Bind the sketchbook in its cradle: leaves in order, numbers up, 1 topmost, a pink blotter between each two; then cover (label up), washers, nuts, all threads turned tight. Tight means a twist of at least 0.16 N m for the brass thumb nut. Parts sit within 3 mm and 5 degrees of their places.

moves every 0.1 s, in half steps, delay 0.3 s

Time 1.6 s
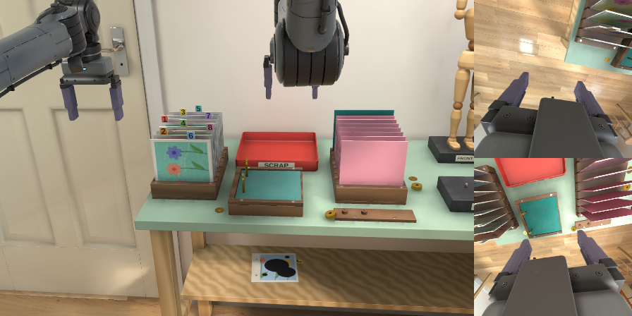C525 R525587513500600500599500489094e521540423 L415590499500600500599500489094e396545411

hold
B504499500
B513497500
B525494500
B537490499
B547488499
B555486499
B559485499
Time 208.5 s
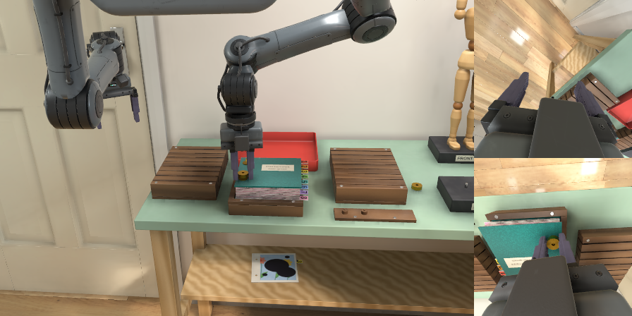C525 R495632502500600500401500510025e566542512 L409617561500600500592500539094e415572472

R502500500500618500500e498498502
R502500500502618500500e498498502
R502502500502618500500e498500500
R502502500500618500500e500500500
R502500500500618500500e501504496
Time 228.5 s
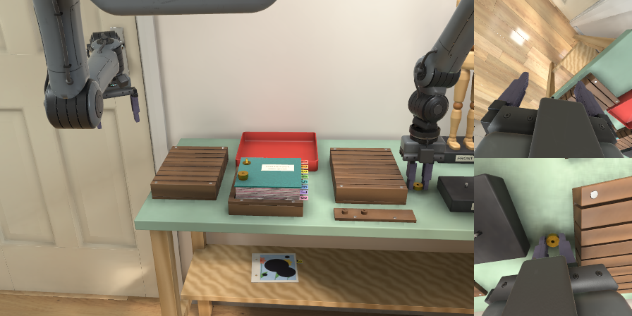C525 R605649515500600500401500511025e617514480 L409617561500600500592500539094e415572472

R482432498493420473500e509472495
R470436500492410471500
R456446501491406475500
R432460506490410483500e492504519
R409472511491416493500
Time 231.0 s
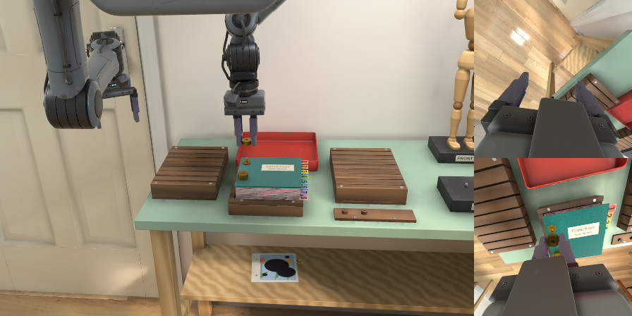C525 R498619523501600500599499489025e554502535 L409617562500600500592500539094e415572472

hold
R498516498e486502502
R498534498e472508501
R498538498e472508501
R500532500e478506501
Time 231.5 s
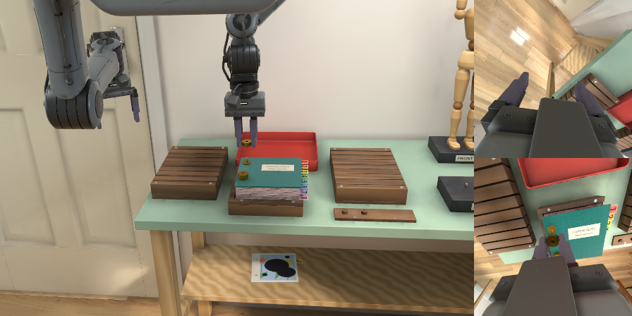C525 R498621523501600500599499489025e553502535 L409617561500600500592500539094e415572472

R500524500e484506500
R500518500e488506499
R500516500e490506499
R500520498e492508499
hold
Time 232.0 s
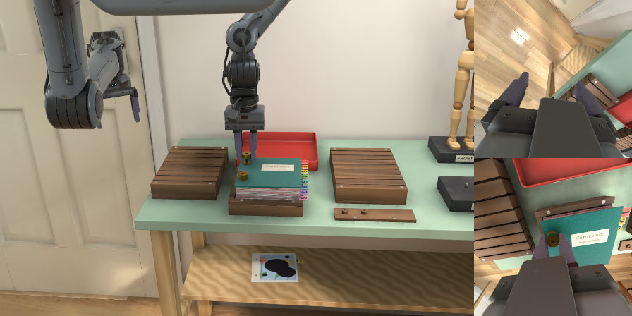C525 R498629523501600500599499489025e547504535 L409617562500600500592500539094e415572472

hold
hold
R500504498506500499500
R500502498512500499500
R500500498522500495500
R502500498528500495500
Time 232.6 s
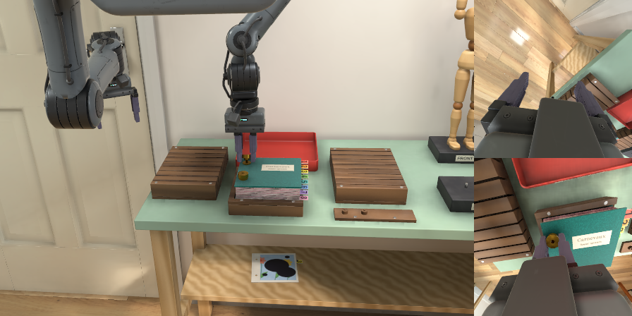C525 R498630523500600500599500489023e545504535 L409617562500600500592500539094e415572472

R500498498532500494500
R500498500532500494500e471530492
R500498498524500495500e485536490
R500498500516500496500e495528493
R500498500508500499500
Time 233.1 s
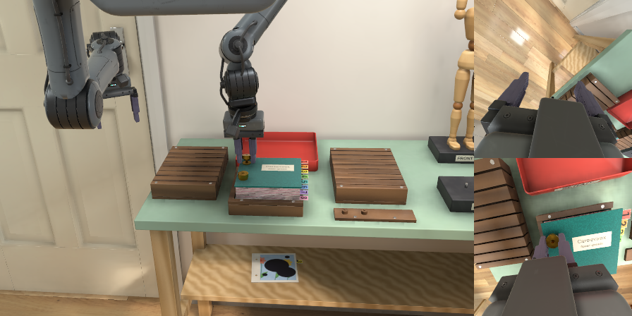C525 R498630523504597522599498488023e539506535 L409617561500600500592500539094e415572472

hold
hold
R500500502510500499500
R500498504518500500500e495526491
R500500502514498500500e511530491
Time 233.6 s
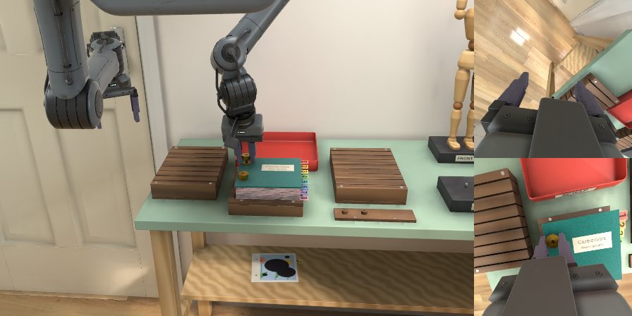C525 R498630523506594535599498488023e537512533 L409617561500600500592500539094e415572472

R502502502
R502504502e510510497
R500504502
R500506502
hold
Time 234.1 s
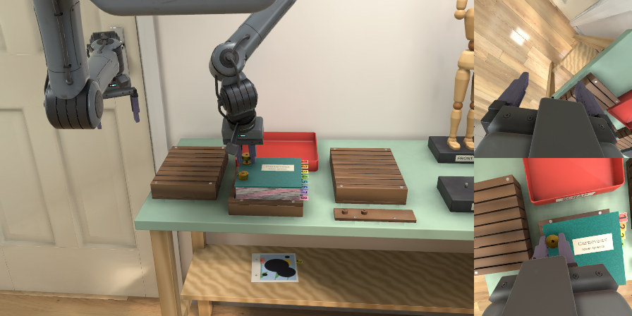C525 R498630523506590543599498489023e537517532 L409617561500600500592500539094e415572472

R500502502
hold
hold
R502500500500500500511
hold
hold
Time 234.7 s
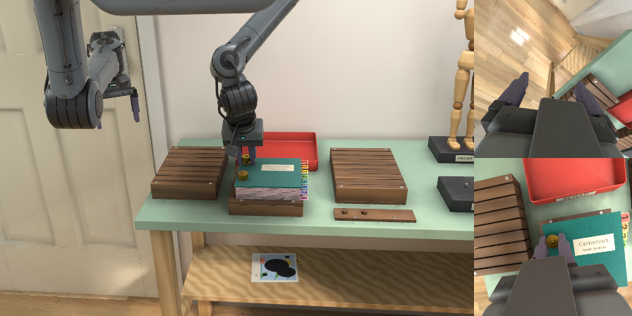C525 R498631524506590543599498489023e538518531 L409617561500600500592500539094e415572472

hold
hold
hold
R500502500492502501500
R500502500476502503500
R500502500464500504500
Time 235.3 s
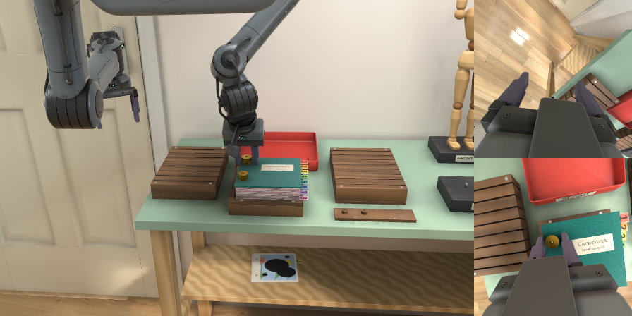C525 R498631524506590543599498489034e538518531 L409617561500600500592500539094e415572472

R500500500462500505500
R498498500461500507500
R498498498461500507500e507456511
R500498498470500506500e483454512
R498498500486500502500
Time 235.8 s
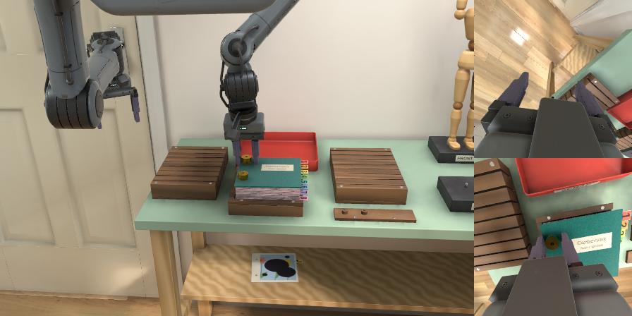C525 R498631523504598518599498488034e545512533 L409617561500600500592500539094e415572472

hold
hold
hold
R500500502500500500485
R500500500
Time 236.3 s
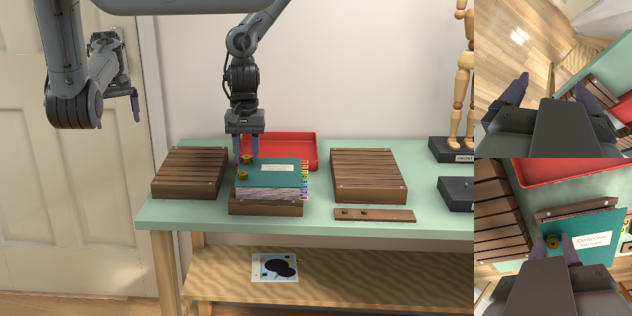C525 R498631523501600500599499488034e545504535 L409617561500600500592500539094e415572472

hold
hold
hold
hold
hold
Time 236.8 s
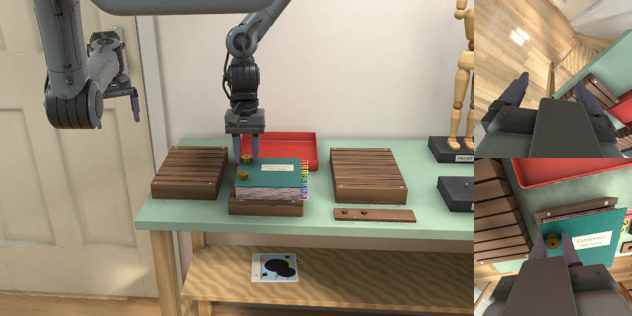C525 R498631523501600500599499488032e545504535 L409617561500600500592500539094e415572472

hold
R502500500500526500494
R502502500500574500500
R500502500500606500500
R500502498500618500500e558558477
R500502500502620500500
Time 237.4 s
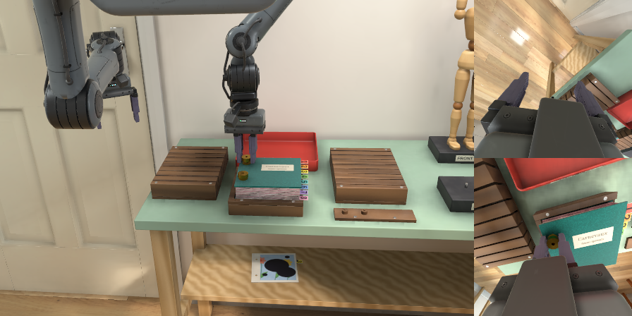C525 R498631523501600500596499473023e546505535 L409617561500600500592500539094e415572472

R500502500502618500500
R502502500502616502500
R502502500502618502500
R502502500500618500500
R502502500500618500500
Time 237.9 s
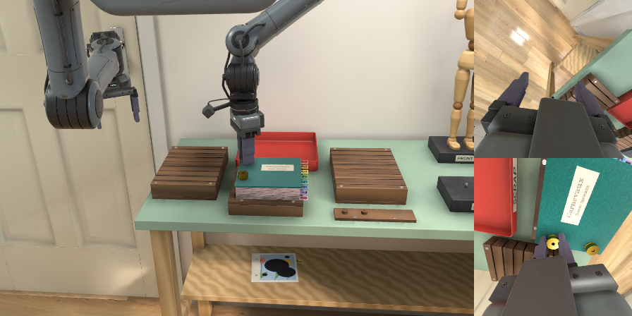C525 R498631523501600500519500402023e557518530 L409617561500600500592500539094e415572472

R502502500502618500500
R502502498500618500500e512528480
R502502498500618500500
R502502498502618500500
R500502498502620500500
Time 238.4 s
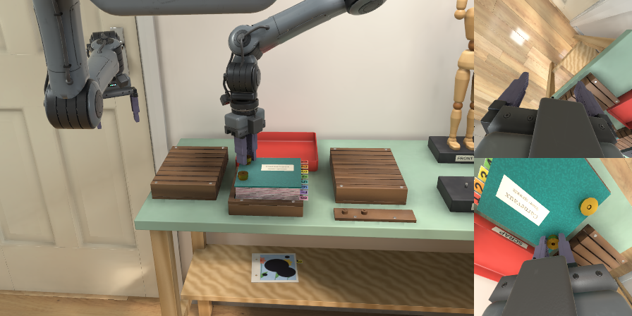C525 R498631523500600500420500440023e564529523 L409617561500600500592500539094e415572472

R500502498500618500500
R500502498500618500500
R500502498500618500500
R500502498500618500500e502514488
R500502500500618500500e500496502
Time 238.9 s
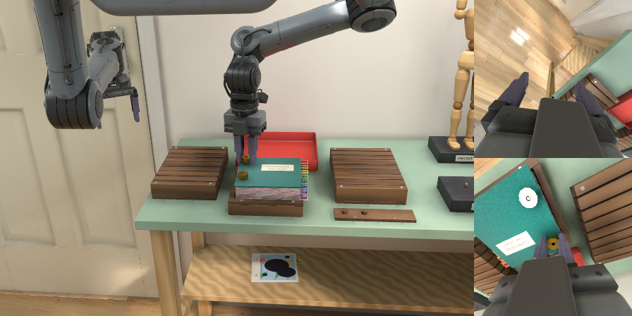C525 R498631523501600500411500546023e567537516 L409617562500600500592500539094e415572472

R500502500500618500500e500496504
R500502500502618500500e502502498
R500502500502618500500e502500500
R500502500500618500500e500498500
R500502500502620500500e500500500
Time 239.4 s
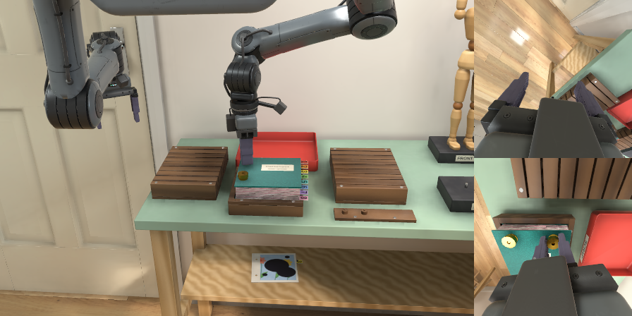C525 R498631523501600500503500600023e567541513 L409617561500600500592500539094e415572472

R500502500502620500500e500500500
R500502500500618500500e501506496
R500502500500618500500
R500502500502592500511
R500502500502544500500
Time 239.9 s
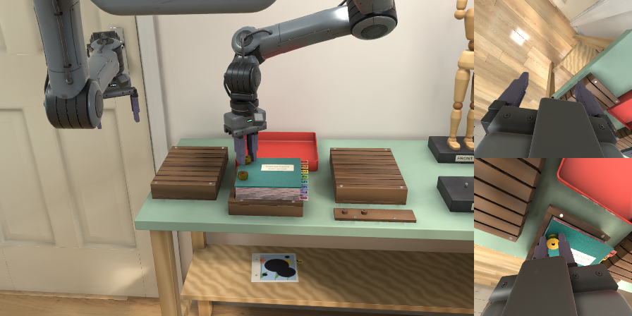C525 R498631523501600500591500540023e567541513 L409617561500600500592500539094e415572472

hold
R500502500500500500500
hold
hold
R500498500500472500500
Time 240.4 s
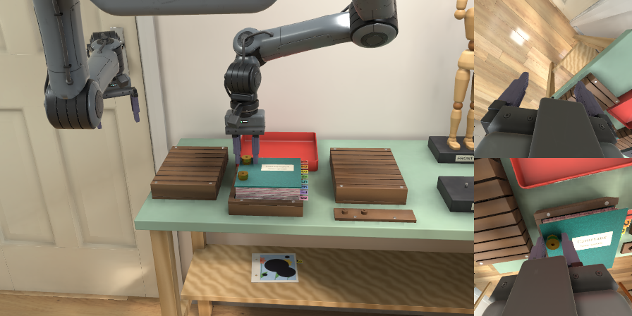C525 R498632523501600500599499488034e567544510 L409617561500600500592500539094e415572472

R500498500500426500500e501476522
R500500500498394500500
R500500502498382500500
R500500500500382500500
R500500500500382500500e492466529
R500500500500382500500
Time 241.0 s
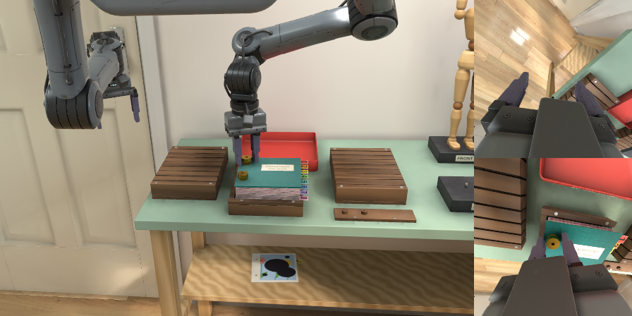C525 R498632523501600500593499536034e567540513 L409617561500600500592500539094e415572472

R500498502500382500500
R500500500498382500500e485464528
R500500500498382500500
R500500500500382500500
R500500498500382500500e479462525
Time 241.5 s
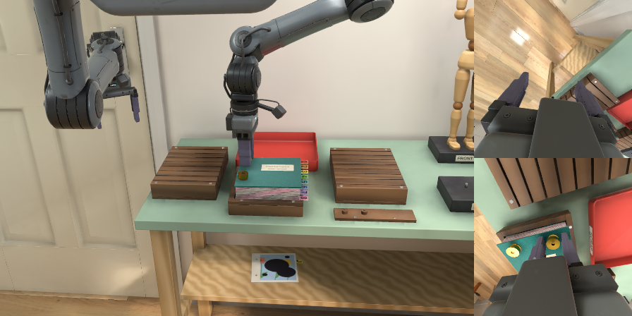C525 R498632523500600500508499600034e565532520 L409617562500600500592500539094e415572472

R500500500500382500500
R498498502500382500500
R500500500500382500500
R500500498500382500500e467458522
R500500500500382500500
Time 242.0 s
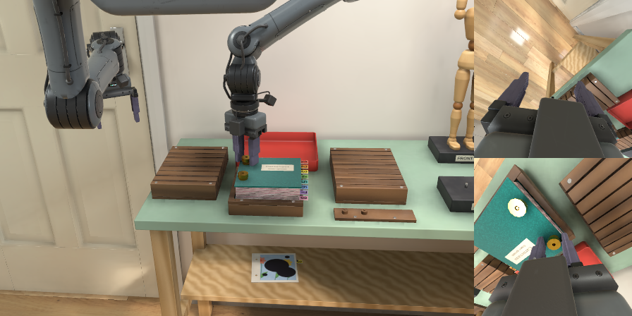C525 R498632523500600500414500551034e560521528 L409617561500600500592500539094e415572472

R500498502500382498500e477474513
R500500500498382498500e491490505
R502500498498382500500e498498500
R500500500500382500500e498498500
R500500500500382500500e498498500
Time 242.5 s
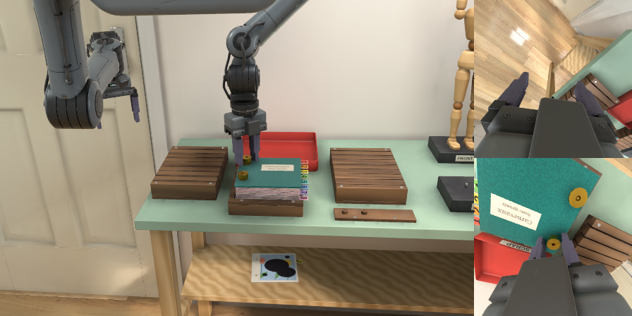C525 R498632523501600501417501444034e552512533 L409617562500600500592500539094e415572472

R500500500500382500500e502502500
R500500502498382500500e506502499
R500500500498382500500e494494503
R500500500500382500500
R498500500500382500500
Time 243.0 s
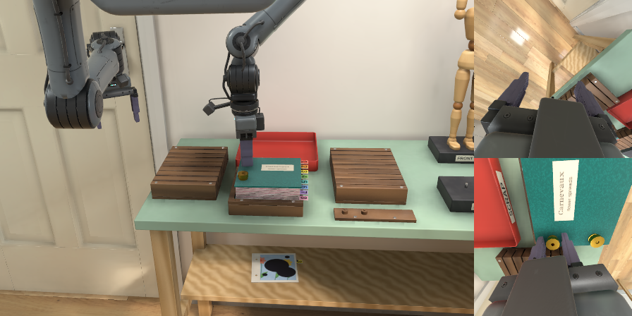C525 R498632523501600501514500401034e552511533 L409617561500600500592500539094e415572472

R498498500500382500500
R500500500498408500500
R502500500500456500500
hold
hold
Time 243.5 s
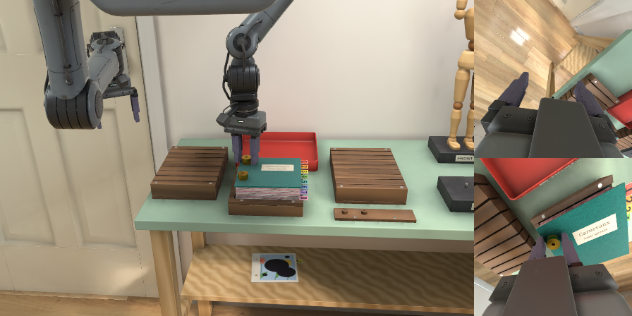C525 R498632523500600500595500470034e544505535 L409617561500600500592500539094e415572472

hold
R500500500500500500485
R500500500
hold
hold
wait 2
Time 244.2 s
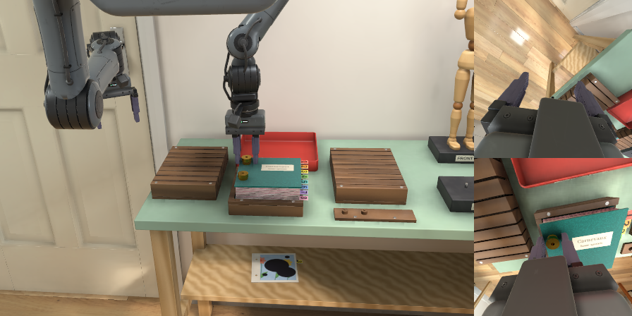C525 R498632523500600500599500489034e542503536 L409617561500600500592500539094e415572472

hold
R502500500500500498494
R502500500500528500500
R500500500500576500500
R500500500500606500500e556554483
R500500500500616500500
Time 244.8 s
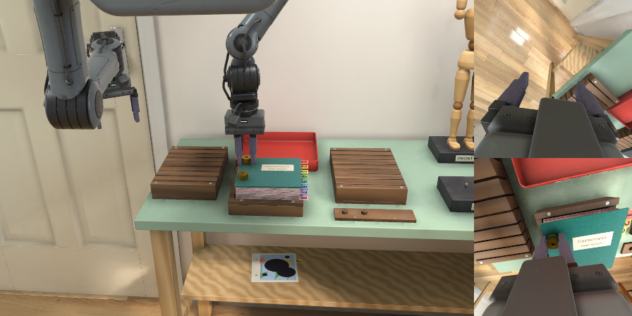C525 R498632523500600500599500486023e542503536 L409617561500600500592500539094e415572472

R502500500500618500500
R502500500500618500500
R502500500500618500500
R502500500502618500500
R502500500502618500500
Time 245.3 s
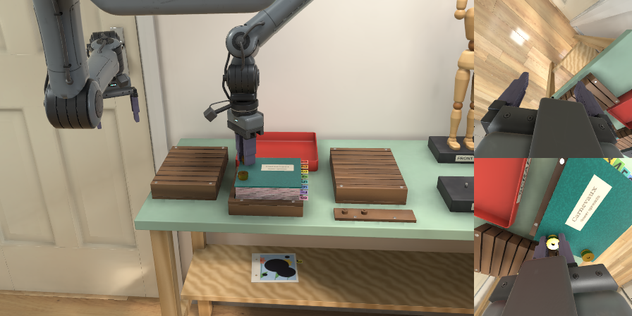C525 R498632523501600500541500409023e554514532 L409617561500600500592500539094e415572472

R502500500500618500500
R502500500500618500500
R502500498502618500500
R502500498502618500500e512528480
R502500500500618500500
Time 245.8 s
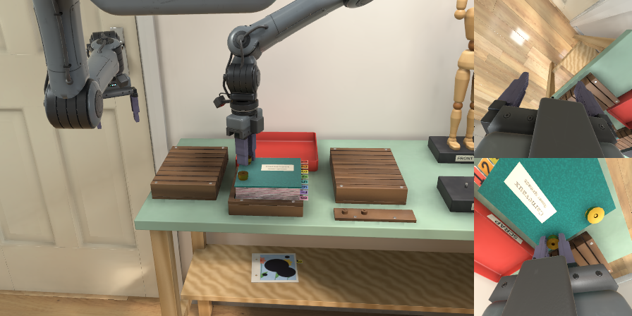C525 R498632523500600500435500424023e562525525 L409617561500600500592500539094e415572472

R502500500500618500500
R500500500502618500500
R500500500500618500500
R500500500500618500500
R500500500500618500500e503526477
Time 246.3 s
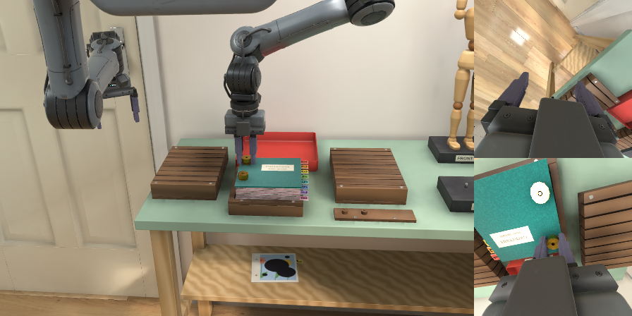C525 R498632523500600500403500526023e566534518 L409617561500600500592500539094e415572472

R500500500500618500500e501514488
R500500500502618500500e498500498
R500500500502618500500e499494504
R500500500500618500500e500500500
R500500500500618500500e500500500
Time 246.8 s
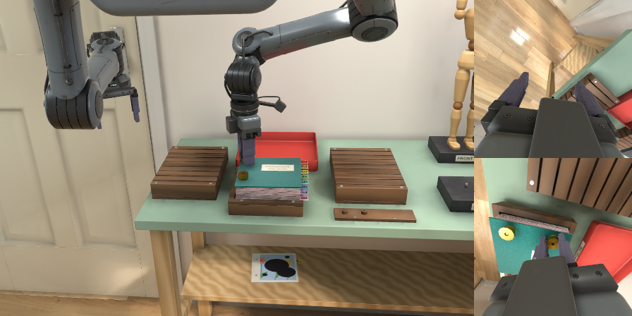C525 R498632523500600500481500598023e567542512 L409617561500600500592500539094e415572472

R500500502502620500500e500502498
R500500502502618500500e500502500
R500500502502618500500
R500500502502618500500e501522480
R500500500500592500511
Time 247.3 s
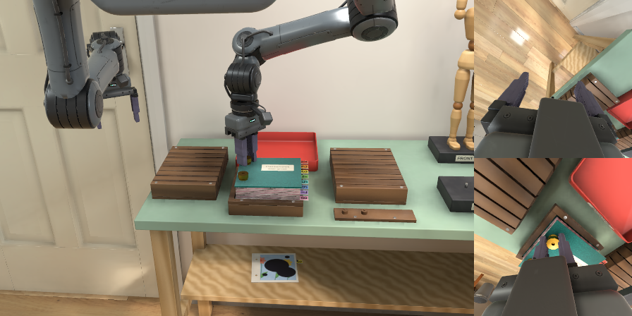C525 R498632523500600500580500560023e567541512 L409617561500600500592500539094e415572472

R500500500500544500500
hold
hold
hold
R500500500
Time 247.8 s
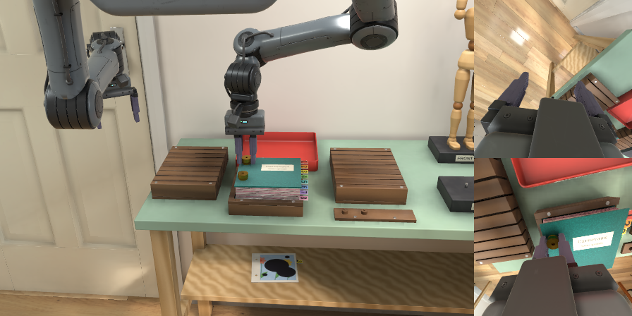C525 R498632523500600500599500489023e567545509 L409617561500600500592500539094e415572472

R500500500500474500500
R500500500500426500500
R498500500500392500500e495456543
R500500500500382500500
R502498502500382500500e493456537
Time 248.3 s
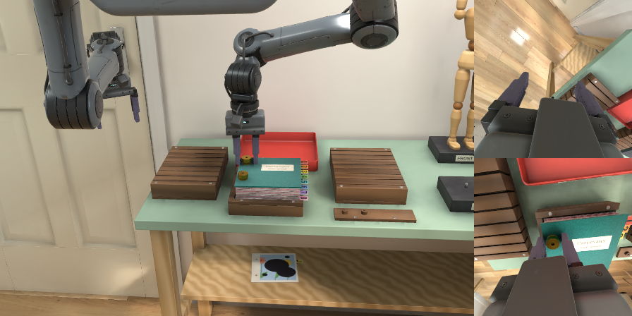C525 R498632523500600500600500504034e568545509 L409617561500600500592500539094e415572472

R502500498498382498500
R500500500498382500500
R498500500500382500500
R500500500500382500500
R500500500498382500500
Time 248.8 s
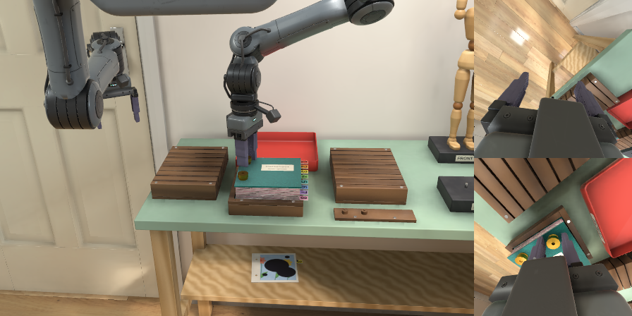C525 R498632523501600500540500592034e566534519 L409617561500600500592500539094e415572472

R500500500500382500500
R500500500500382500500
R500500500500382500500
R500498500500382500500e473458526
R500498500500382500500
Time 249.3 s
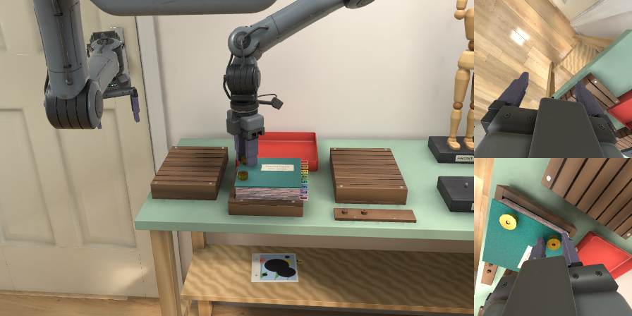C525 R498632523501600500435500576034e562526525 L409617561500600500592500539094e415572472

R500500500498382500500
R500500500498384498500
R500500502500382500500e475474511
R500500500500382500500e489486505
R502500500500382500500e496494502
